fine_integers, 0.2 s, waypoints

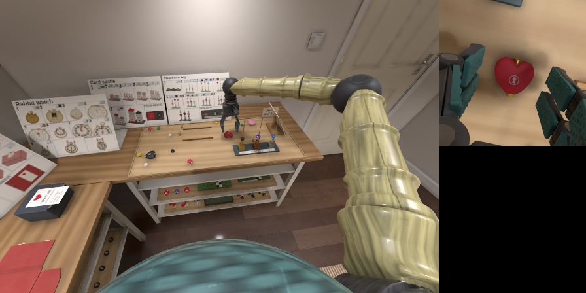R 843 -156 78, -14 1 -99, 6 100 0, 68. Base. Head -7 45. Camera 130 -11 651, 70 -9 -71, -12 -99 0
84259,-15638,7798,-893,-29984,-131,6784,0,0,0,-1229,7855

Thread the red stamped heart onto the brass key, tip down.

84339,-15167,5775,-108,-30080,-68,6784,-4,3,-3,-1238,7854
